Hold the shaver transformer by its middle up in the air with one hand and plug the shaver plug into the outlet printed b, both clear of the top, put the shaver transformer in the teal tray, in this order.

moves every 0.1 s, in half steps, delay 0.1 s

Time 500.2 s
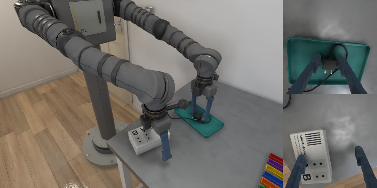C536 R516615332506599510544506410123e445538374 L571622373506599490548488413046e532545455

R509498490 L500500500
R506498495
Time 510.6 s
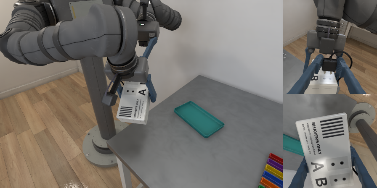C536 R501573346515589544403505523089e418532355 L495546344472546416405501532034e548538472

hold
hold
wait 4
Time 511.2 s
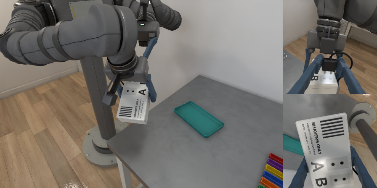C536 R501573346515589544403505523089e418532355 L495546344472546416405501532034e548538472

hold
L501508498504498499500
L501514498509496496500
L499518498516496494500
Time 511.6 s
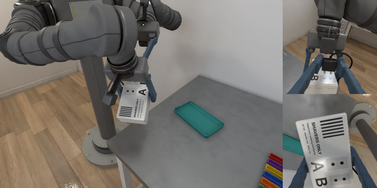C536 R501573346515589544403505523089e418533355 L495546343472547416405501532034e547537471

L497522497521494492500
L495516496522496490500
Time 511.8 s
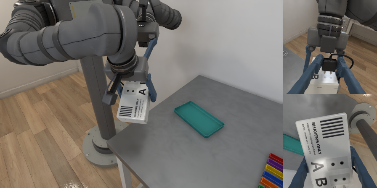C536 R501573347515589542403506523089e418533355 L495548343474552418405501531034e547535470

L496514499519496491500
hold
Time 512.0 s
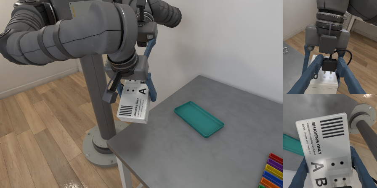C536 R501573347515590542403506523089e418533355 L495549343477557421405502530034e546532467

hold
hold
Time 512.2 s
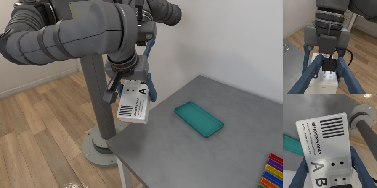C536 R501573347515590542403506523089e418533355 L495550343478559423404503530034e545530466

L500500500
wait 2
L499498504501500498500
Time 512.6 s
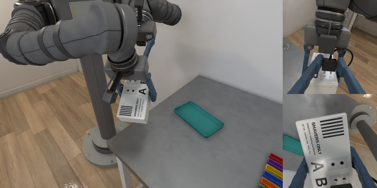C536 R501573347515590542403506523089e418533355 L495550343478559423404503529034e545530466

L500498506499500498500
L500502508
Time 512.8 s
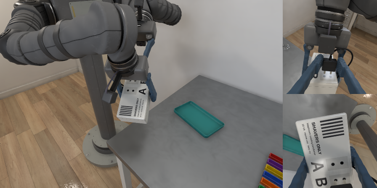C536 R501573347515590542403506523089e418533355 L495550343478560423405503529034e545530466

L502506509499500498500
L502510509
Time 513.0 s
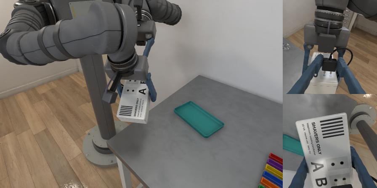C536 R501573347515590542403506523089e418533355 L495550344479559422404504529034e546530467

L502510509
L500510506
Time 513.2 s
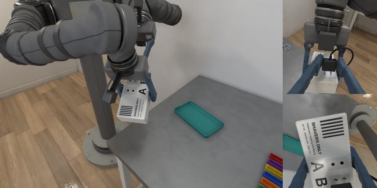C536 R501573347515590542403506523089e418533355 L495551344479559422405504529034e546531468

L501508504
hold
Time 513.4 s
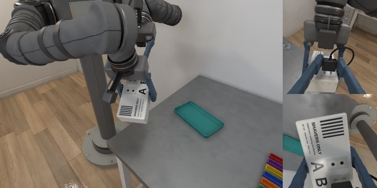C536 R501573347515590542403506523089e418533355 L495552345479559422405504529034e546531468

hold
hold
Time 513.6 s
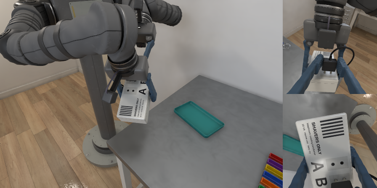C536 R501573347515590542403506523089e418533355 L495552345479559422405504530034e546531468

hold
L501508504
L502512507
L504518509
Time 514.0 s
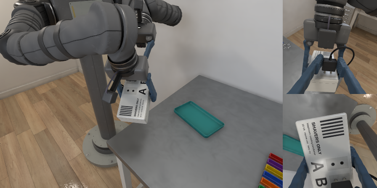C536 R501573347515590542403506523089e417533355 L495552345479559422405504529034e547532468

L505520510
R499490498501502498500 L507520510502496507500
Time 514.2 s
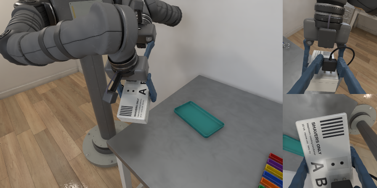C536 R501573347515590541403506523089e417533355 L495553346479559422405504529034e547533469

R499490498499502498500 L506516508503494511500
R497490497500500500500 L502516509501500498500
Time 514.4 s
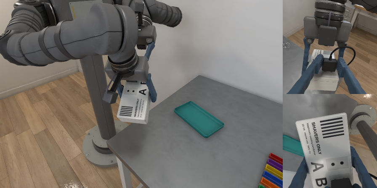C536 R501574347515590541403506523089e417534354 L496554346478558422404503529034e547534470

R497488497501498504500 L498516508498508485500
R497488495501498502500 L502516509500504492500
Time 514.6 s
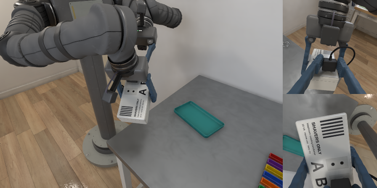C536 R501574347516590540403506523089e417534354 L496554346478558421404503529034e547534470

R499484496501500498500 L507514506504496507500
R497486495502500501500 L506516508505498504500
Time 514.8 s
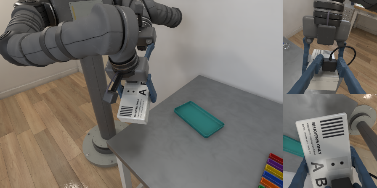C536 R501574347515590540403505523089e417534355 L495554347478558421405506530034e548535471

R495486494503498503500 L500518508503504490500
R497484495504498501500 L502518509502502492500
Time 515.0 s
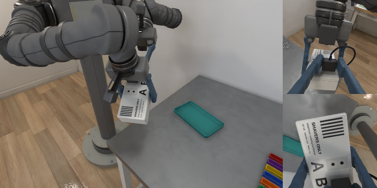C536 R501574347515590540403506523089e417534355 L496555347478557421405504529034e548535471

R497482495502500499500 L506520508505496506500
L505520510506496508500
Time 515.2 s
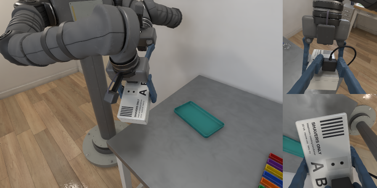C536 R501574347514590541403505523089e418534355 L496555347479557421405507531034e548535471

L505522510506498502500
hold
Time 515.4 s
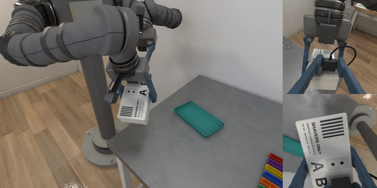C536 R501574347515590540403506523089e417534355 L496556347478557421404503529034e548536472

hold
L502518507504500499500
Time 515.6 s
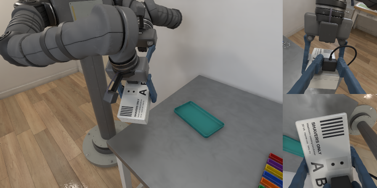C536 R501574347515590540403506523089e417534354 L496556347478557421405505530034e548536472

L502516507
L501506502
L499496496
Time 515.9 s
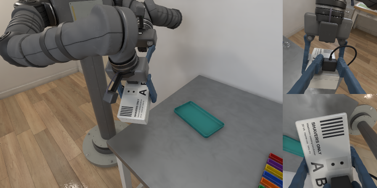C536 R501574347515590540403506523089e417534354 L496556347478557421405505530034e548536472

L496486491
R497486495 L495482488505500497500
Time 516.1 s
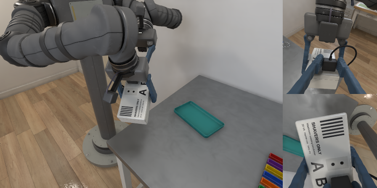C536 R501574347515590541403506523089e417534354 L496555347478558421405504530034e547535471

L496484491
L497488495502500499500
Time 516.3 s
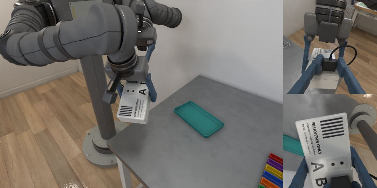C536 R501573347515589542403506523089e417533354 L495554346478559422405504530034e547533469

hold
hold
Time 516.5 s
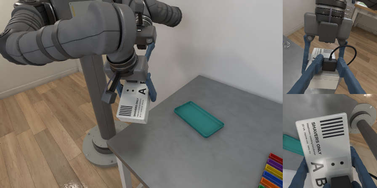C536 R501572346516589542403506523089e417533354 L495554346479560423405504530034e547532469

hold
L499494498498500499518
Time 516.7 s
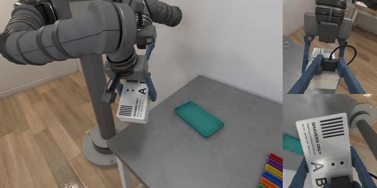C536 R501572346516589542403506523089e417533354 L495554346479560423405504530034e547532469

hold
hold
hold
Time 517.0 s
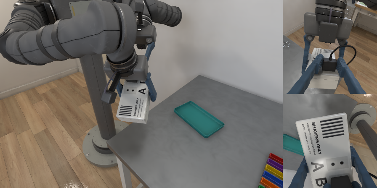C536 R501573346515589542403506523089e417533354 L495553346479560423405504529043e547532469

hold
hold
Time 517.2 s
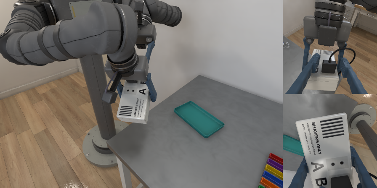C536 R501573347515590542403506523089e417533354 L495553345479559422405504530052e547532469

L501500502
L502496509
L506488516
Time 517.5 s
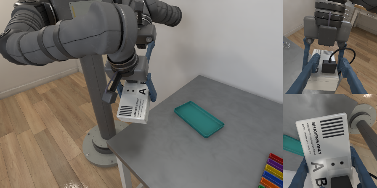C536 R501573347515590542403506523089e417533354 L495553346479559422405504530052e547532469

R500498500498498501500 L508478531
R501504502496498501500 L511470547502498501505
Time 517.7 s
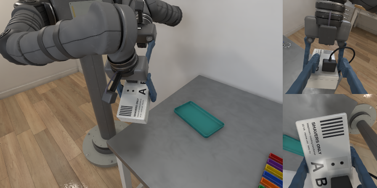C536 R501573347515590542403506523089e417533354 L496552348479559422405504529052e548532470

R504520507489492501500 L511476562506494500500
R507540512485488502500 L510490574511490497516
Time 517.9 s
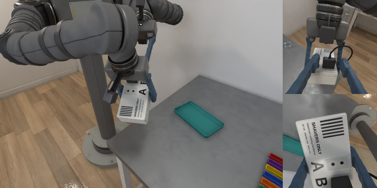C536 R501574347514590540403506522089e418533355 L497549352480560423404504528052e550530473

R511564520476482503500 L504516580518482495500
R516582525471476506500 L501540584523476494526
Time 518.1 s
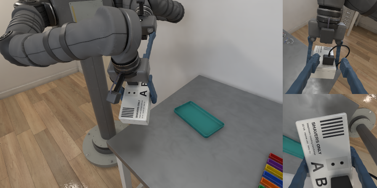C536 R502579348512592536402506517089e418535355 L497549358483563424403504525068e552528476

R518594530467472507500 L502560586527470493500
R520600533463470506500 L508568586529466492512
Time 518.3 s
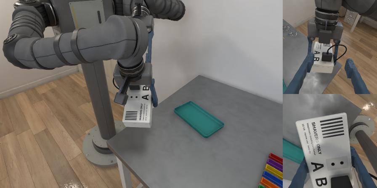C536 R503586350508595529401505509089e419538356 L497554365490568427402504518079e553526478

R520602533463470504500 L523568586532464491500
R522602533463470504500 L540564586532464491512
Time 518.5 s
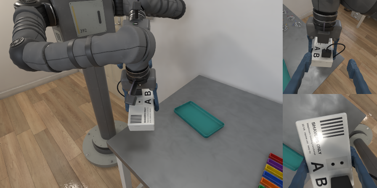C536 R505595353504598519400504501089e421541358 L498559372498574433401506509091e553523479

R528596531465472505500 L558558588534464491500
R536590533470476504500e536524525 L570552589533466493509
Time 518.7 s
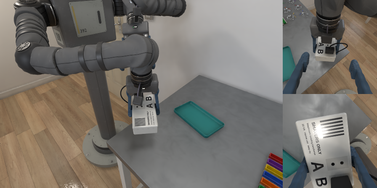C536 R507603356502599510400503492089e423545359 L502564378506579439400508499102e554521480

R547576530474480503500e549516533 L572546583531468492500
R556566529481486501500e558508538 L566540573527472493503
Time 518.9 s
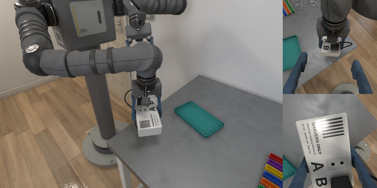C536 R510610358500600503401501486089e426546362 L508568385513584447401510491111e555519483

R565556527485490500500e566506546 L550530556523478494500
R567548528489492501500 L536520542516484496500
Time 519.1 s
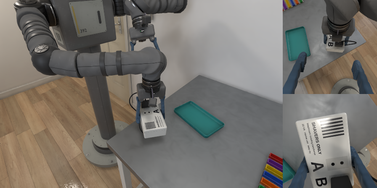C536 R515616360500600499402500483089e431547365 L513571390518587454402512485114e555517484

R560544524492494500500 L520512525509490496500
R551540519492496500500
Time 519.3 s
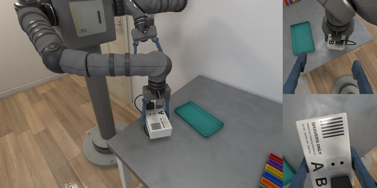C536 R520620363499600497402499481089e437548370 L515572393520588457403513482114e556516485

R534536512e538506536
R523528507496498499500e524502524
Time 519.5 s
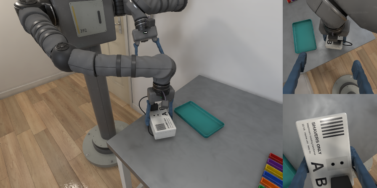C536 R523623364499600495402498480089e441549374 L515572394521588458403514481114e555516485

R512520503e513500512
R506512502e507500506
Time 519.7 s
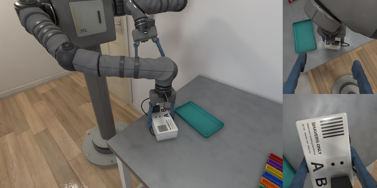C536 R524625364499600495402498480089e443549375 L515572394521588458403514481114e555516485

Re501502502
hold
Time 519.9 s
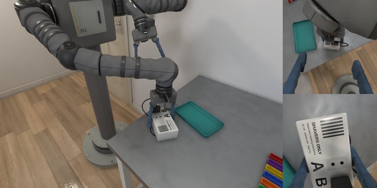C536 R525625364499600494402498479089e443548375 L515572394521588458403514481114e555516485

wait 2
R502510501501500498521
hold
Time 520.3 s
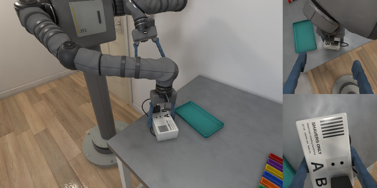C536 R525625364499600495402498479089e443548376 L515572394521588458403514481114e555516485

hold
hold
